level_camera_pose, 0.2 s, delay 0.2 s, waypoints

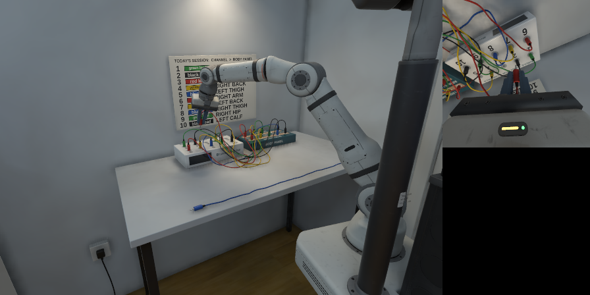R -101 223 1038, -27 89 37, -96 -20 -22, 12. Base. Camera 427, -1 32 95, 100 4 0
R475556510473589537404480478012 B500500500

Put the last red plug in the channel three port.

R477558527472579554409495459000
